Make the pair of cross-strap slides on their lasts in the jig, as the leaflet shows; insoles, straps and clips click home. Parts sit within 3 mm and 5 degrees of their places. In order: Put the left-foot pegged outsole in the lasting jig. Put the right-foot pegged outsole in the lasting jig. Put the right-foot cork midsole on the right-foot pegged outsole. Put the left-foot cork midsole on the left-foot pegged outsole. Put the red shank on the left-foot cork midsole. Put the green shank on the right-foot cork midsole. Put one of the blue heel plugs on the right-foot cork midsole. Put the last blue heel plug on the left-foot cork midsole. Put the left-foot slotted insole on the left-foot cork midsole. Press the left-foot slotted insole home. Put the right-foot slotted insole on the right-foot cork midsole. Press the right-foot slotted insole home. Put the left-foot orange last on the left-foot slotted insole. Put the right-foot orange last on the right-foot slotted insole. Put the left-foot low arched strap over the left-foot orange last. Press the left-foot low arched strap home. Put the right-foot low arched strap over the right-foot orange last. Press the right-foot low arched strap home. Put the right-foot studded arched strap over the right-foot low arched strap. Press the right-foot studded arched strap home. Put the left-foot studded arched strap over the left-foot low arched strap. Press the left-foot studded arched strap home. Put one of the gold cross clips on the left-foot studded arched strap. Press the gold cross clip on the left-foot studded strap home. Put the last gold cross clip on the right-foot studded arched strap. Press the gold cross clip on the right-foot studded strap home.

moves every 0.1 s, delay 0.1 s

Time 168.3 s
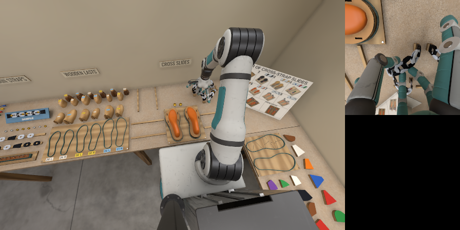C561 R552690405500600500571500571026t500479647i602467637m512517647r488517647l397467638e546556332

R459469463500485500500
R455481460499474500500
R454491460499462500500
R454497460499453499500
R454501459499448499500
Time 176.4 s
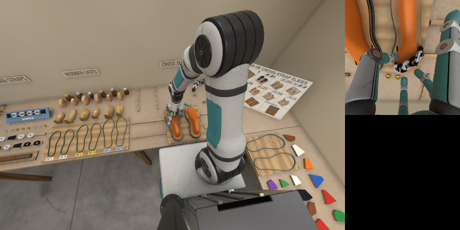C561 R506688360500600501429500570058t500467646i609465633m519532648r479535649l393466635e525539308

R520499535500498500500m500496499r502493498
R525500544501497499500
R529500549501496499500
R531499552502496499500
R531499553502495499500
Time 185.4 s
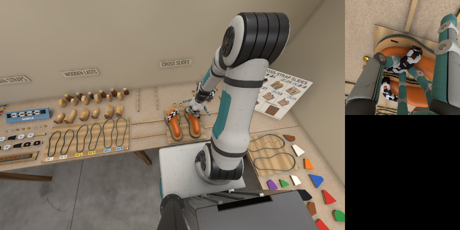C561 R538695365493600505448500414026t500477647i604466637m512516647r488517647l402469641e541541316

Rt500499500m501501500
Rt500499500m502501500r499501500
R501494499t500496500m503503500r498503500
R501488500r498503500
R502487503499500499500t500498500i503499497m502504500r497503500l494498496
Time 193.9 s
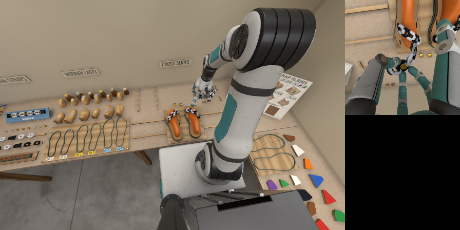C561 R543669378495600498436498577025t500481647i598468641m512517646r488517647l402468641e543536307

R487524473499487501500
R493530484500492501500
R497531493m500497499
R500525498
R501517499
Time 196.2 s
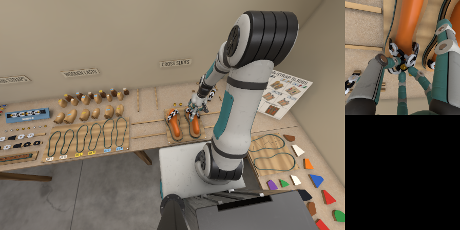C561 R538688368488599499422491562025t500481647i598468641m512517646r487517647l402468641e543540314

hold
R500499498
R500498498
R501497499
R501496499
R501496499
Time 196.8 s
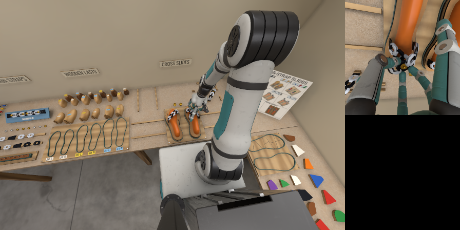C561 R538688368488599499422491562025t500481647i598468641m513517647r488517647l402468641e543540313

hold
hold
hold
R499500500
R497500500500501500500
R498502500m500498499r502494497
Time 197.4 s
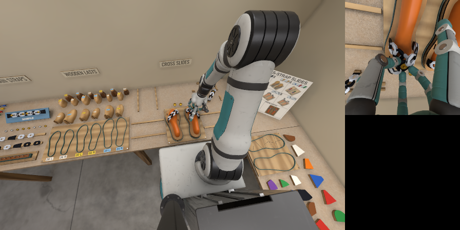C561 R538687368488599499422492562025t500481647i598468641m514517647r488517647l402468641e543540313

R500503499
R501503499
R501503499
hold
hold
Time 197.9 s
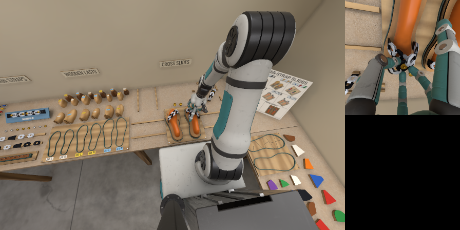C561 R538689368488599499422492563025t500481647i598468641m514517646r488517647l402468641e542541314

hold
R502500498501500502500
R503501498
R503502498501500502500
R503503499501500502500
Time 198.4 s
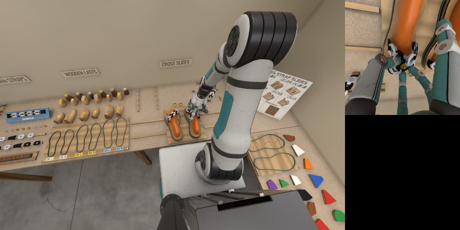C561 R538690368487599500423490563025t500481647i598468641m514517646r488517647l402468641e543541314

hold
hold
hold
Rt500502499m499499500r501497499
R500500499t500501500m500499500r500499500
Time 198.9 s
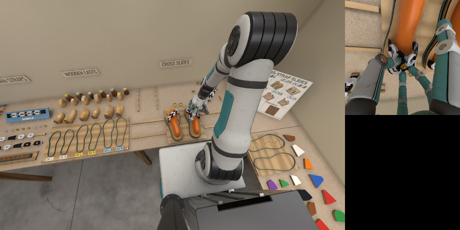C561 R539690368485599500423488563025t500481647i598468641m514517646r488517647l402468641e544541315

Rt500499500m500501500r500501500
Rm501501500r499501500
Rt500499500
R501498499t500499500m502502500r499501500
R501494499t500496500m503503500r498503500
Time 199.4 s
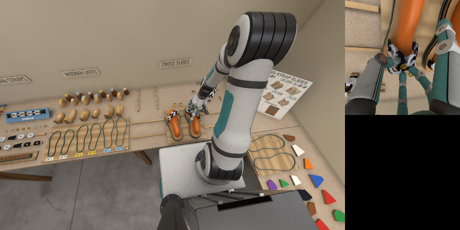C561 R538690368485599500423488562028t500479647i598468641m514518647r487519647l402468641e544541315

R501489498500500499500t500496500i502499499m502503500l498499499
R503488496500500497500t500496500i508497494m501502500l492497494
R504491494500500495500i510496492l489496492
R506497491500500491500i509497493m499500500l489497492
R508502489500500489500i508498494r499500499l492498494
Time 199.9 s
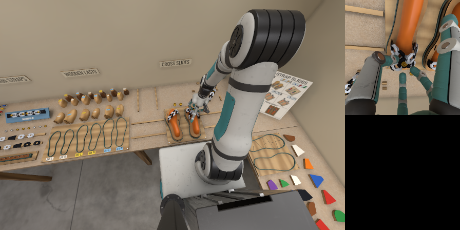C561 R540686366491600500422493563036t500474647i606465635m516521647r485521647l394465635e543538311

R505505492500500493500i505499496l496499496
R502508496l498499498
R501509499i502499498
R501508500l496499497
R501508499l498499498
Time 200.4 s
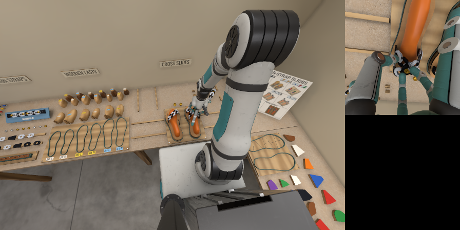C561 R542689364499600501422499562034t500474647i612464630m516520646r485520645l389464631e541539311

R502509498m499502501r499502502
Rm499503502r499503503
Rm499504503r499504504
Rm499504503r499505504
Rm498505503r498505504
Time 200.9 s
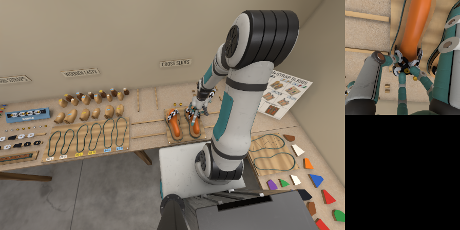C561 R542689364499600502422498562033t500474647i613463629m516519645r486519645l387463629e541539312

R501507498t500498500m499507503r497507504
R501502498t500495500m502510503r494511504
R502496499t500492499m504514502r491515503
R503487502t500494500m505512501r490515503
R506480507m503503499r492510501
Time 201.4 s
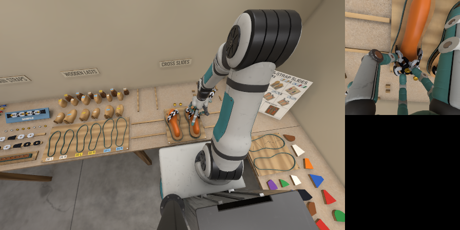C561 R542688364499600500422499563051t500468646i613463629m518529648r481528648l387463629e541538310

R514484516500499499500t500499500m501497499r500499499
R522493525500498500500r503495498
R529500536500497500500r503494498
R534504543500497500500r502496499
R537506547500496500500
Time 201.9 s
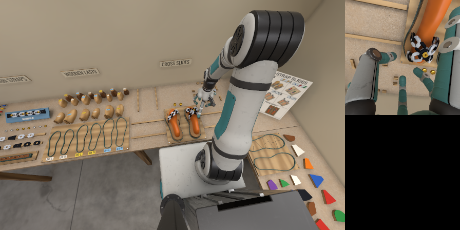C561 R553683378500600500420500560053t500466646i613463629m520528647r479529647l387463629e545540313

R538508548500495500500
R538509547501496499500
R537509545501496499500
R532508540501497500500
R526507533501498500500
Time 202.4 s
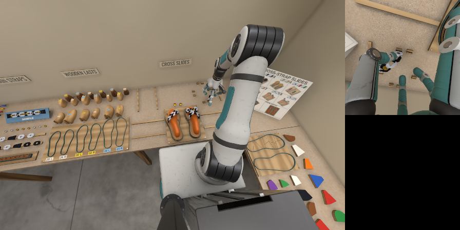C561 R573688403500600500415500553052t500466646i613463629m520528647r480527647l387463629e555554329

R518504522
R511501512501499499500
R504500505
hold
R500499499500500500500
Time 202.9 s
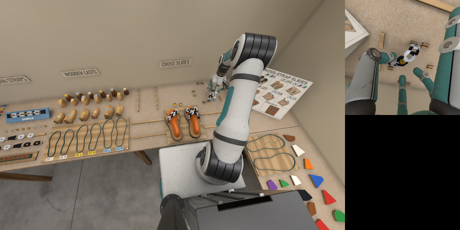C561 R580690412500600500414500551052t500466646i613463629m520528647r480527647l387463629e559562336

hold
R500499499
hold
hold
R499499499
R498499499
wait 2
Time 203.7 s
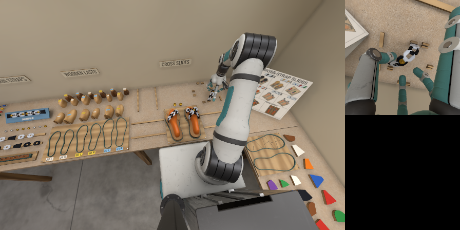C561 R580690412500600500414500551052t500466646i613463629m520528647r480527647l387463629e559562336

hold
R501502499t500503500m497496499r502497500
R501506498t500505500m497495499r503496500
R500510498m497495500r503496500
R500511499t500505500m497496500r503496500
R500510500t500505500m497496500r503496500
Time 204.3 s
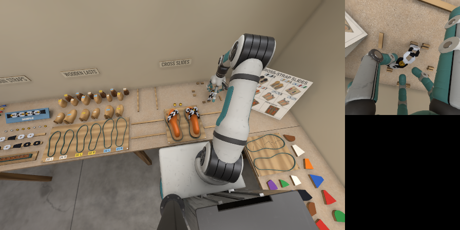C561 R580693412500600500414500551044t500470646i613463629m518524647r482524647l387463629e559564337

R500508499m497496500r503496500
R500504499t500505500m497496500r503495500
Rt500505500m497496500r503495500
Rt500505500m497495500r503495500
Rt500505500m497495500r504495500
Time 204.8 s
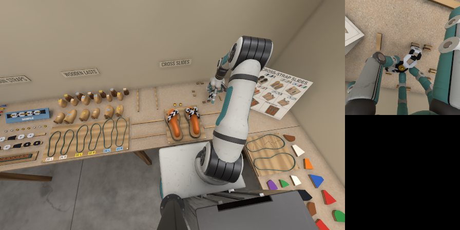C561 R580697412500600500414500551030t500477647i613463629m514519647r486518647l387463629e560566338

Rt500501499m499499499r501498499
Rt500504497i499500501m498497497r503496497l501501501
Rt500505497i496501504l504502504
Rt500506498i494502505l505502505
Ri494502505m498497499r502496498l506502505
Ri495502504
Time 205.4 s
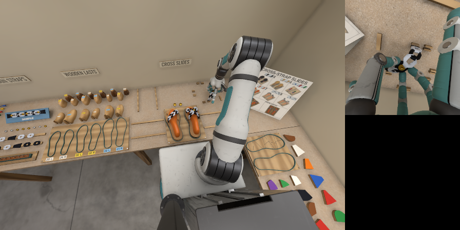C561 R580697412500600500414500551026t500479646i610464632m512517646r488517647l390464632e560566338

R500498499i494502505l504501503
R500493499i494502504l504501503
R499486498l505501503
R493474495500497500500
R486463490500494500500i497501502r501495498l503501502
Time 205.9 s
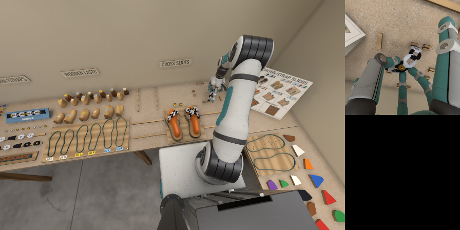C561 R580694412500600500414500551026t500479647i601467639m512517646r488517647l397467638e559564337

R475454483500489500500m499496498l503501502
R465452476500484500500
R456455471500479500500
R451462467500474500500
R449474466500470500500
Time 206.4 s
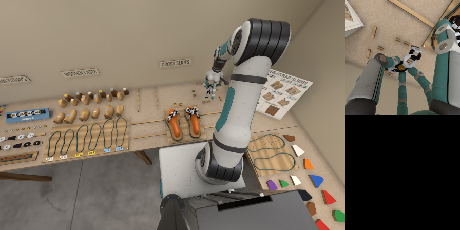C561 R564671402500600501404500529025t500479647i598468641m512517646r488516647l402468640e550546322

R449485466499467500500
R449494466499465500500t500506497m500497499
R449499465499465500500
R449501465500465500500
R449504466500466501500
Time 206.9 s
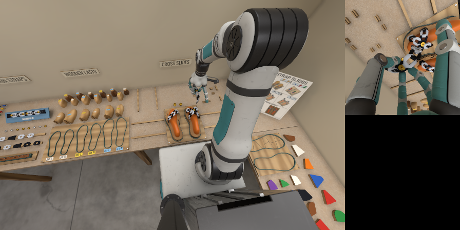C561 R536663384501600501405501467025t500479647i598468641m512517646r488517647l402468640e539536305

R449512466499468501500
R451521467499472500500
R456529470500477500500
R462535474500482501500
R473535481499488501500
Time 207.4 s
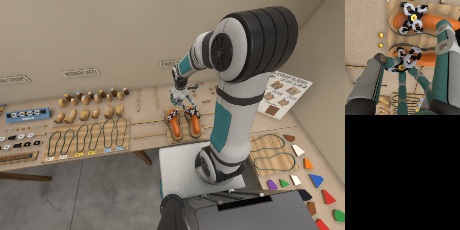C561 R508672367502600501438502422026t500479647i598468641m512517646r488517647l402468640e530534300

R483531488500492501500
R492522493500496501500
R498513497
R501505499
hold
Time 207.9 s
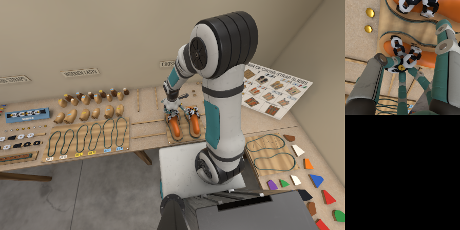C561 R499687361501600501449501414026t500479647i598468641m512517646r488517647l402468640e523539308

hold
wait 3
R502499500
R503499500
hold
hold
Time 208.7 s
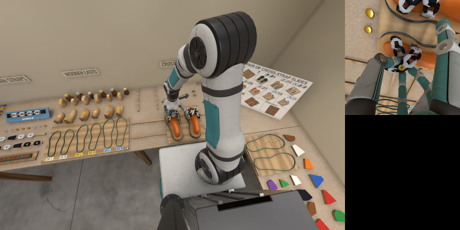C561 R500687361501600501449501414026t500479647i598468641m512517646r488517647l402468640e523539309

hold
R500501499500499499500
R500503500
R500504500499499499500
R501505499
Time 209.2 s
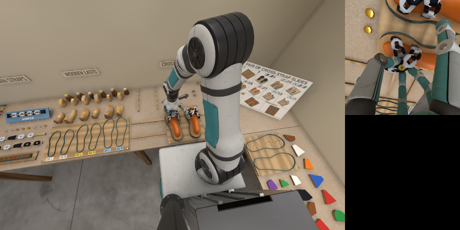C561 R500688361502600501450501413026t500479647i598468641m512517646r488517647l402468640e522540309

R501503499500500500500
hold
hold
R501501499
R501503499
R501503499
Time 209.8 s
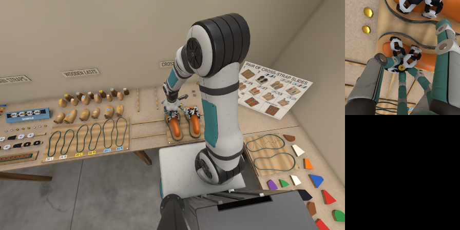C561 R499690361502600500450501413026t500479647i598468641m512517646r488517647l402468640e521541311

R501502499m501497500r500496499
R501501499
hold
hold
R502500500t500504498m500497499r501496499
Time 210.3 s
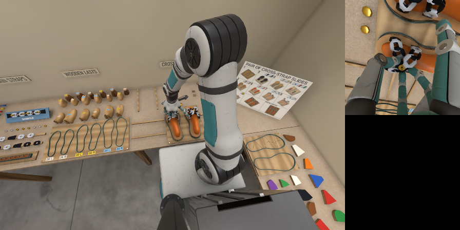C561 R499691361502600500450501413026t500479647i598468641m512517647r487517647l402468640e521542312

R502500500499500501500t500502499m500499499r500499499
Rt500499500m500501500r500501500
Rm501501500r499501500
Rt500499500m501501500r499501500
Rt500499500
R501494499t500497500m502503500r498502500
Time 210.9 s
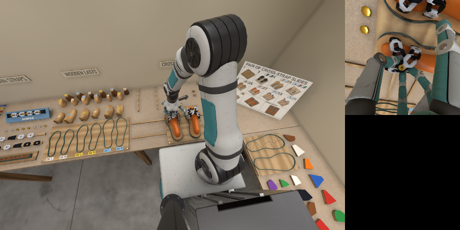C561 R500691361501600499450500413029t500477647i598468641m513518647r487518647l402468640e521542312

R501488499t500496500m503503500r497503500
R503486502t500497500i506498496l495498496
R505488506t500499500i510497493r499502500l490497493
R508495510501500501500i512496491l489497492
R509501512i509497492l491497493
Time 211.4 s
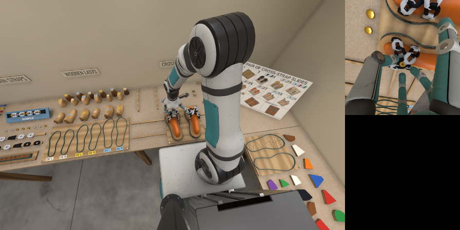C561 R500686363501600499450500413036t500474647i602467638m516521647r484521647l398466638e523540310

R506506508i506498495l494498495
R503508503i504499497
R501508500
R501508498l499500499
R502509498i501500499m499501501
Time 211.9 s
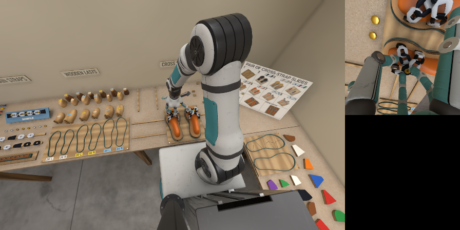C561 R502689366500600500450500413036t500474647i612464630m516520646r485521647l388463630e523542313

R502509499r500501501
Ri502499498m499504502r500501501
R502508500501500500500
hold
Rm498505503
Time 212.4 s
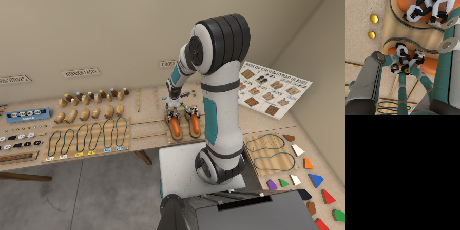C561 R502689367499600499450499413035t500474647i612464630m516519645r485520646l389464631e523542314

R502507499t500503499m499504502
R502502499t500501500m499503502
R502495500t500509496i499500501m496498499r504496498l499500499
R502484501501502499500t500519490i496501503m490489493r510487492l502501502
R501475502501504500500t500527482i493502506m485480486r515479486l505501504
R501479507501508500500t500518488i494502505m489485490r511485490l507502505
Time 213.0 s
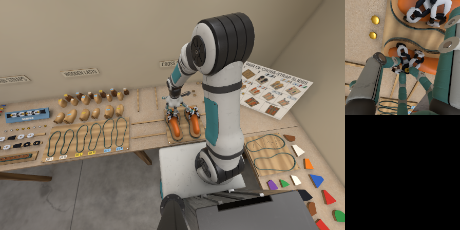C561 R503686366500600500449500414023t500483643i612464630m512517644r488517644l390464632e524541311

R502490514500512500500t500484509i504499497m506509507r493509507l496498496
R502502522500518500500l493498494
R502512528500524500500t500482510r493511507
R503522532500529500500
R503530535500531500500
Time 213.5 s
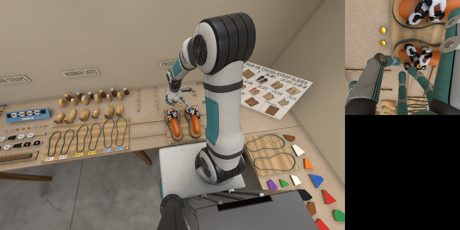C561 R503684376500600500427500432026t500479646i612464630m512517646r487517646l388463630e525542315

R503535532500528500500
R502536527501524500500
R502533520501518500500
R502528513501513500500
R501519507501507501500
